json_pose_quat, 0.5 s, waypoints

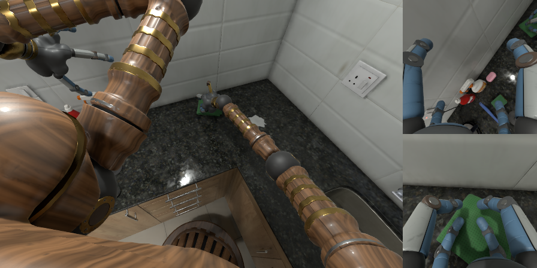R 853 341 899, 52 58 -62, 24 -80 -55, 46, tips 0 -35 179, 34 0 179, 5 31 177, -29 -4 177. L 430 658 1327, 70 29 -66, 45 -89 9, 195, tips 0 110 179, 110 0 179, 0 -110 179, -110 0 179. Camera 101 31 1654, 53 24 -81, 41 -91 0
{"right": {"position": [0.853, 0.341, 0.899], "rotation": [0.313, -0.901, -0.026, -0.300], "gripper": 0.046, "thumb": [0.000, -0.035, 0.179], "index": [0.034, 0.000, 0.179], "middle": [0.005, 0.031, 0.177], "ring": [-0.029, -0.004, 0.177]}, "left": {"position": [0.430, 0.658, 1.327], "rotation": [0.054, -0.880, -0.232, -0.410], "gripper": 0.195, "thumb": [0.000, 0.110, 0.179], "index": [0.110, 0.000, 0.179], "middle": [0.000, -0.110, 0.179], "ring": [-0.110, 0.000, 0.179]}}

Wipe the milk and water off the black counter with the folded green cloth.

{"right": {"position": [0.856, 0.323, 0.884], "rotation": [0.315, -0.900, -0.026, -0.301], "gripper": 0.055, "index": [0.035, 0.000, 0.179], "middle": [-0.004, 0.040, 0.180], "ring": [-0.042, 0.004, 0.181]}, "left": {"position": [0.431, 0.661, 1.326]}}
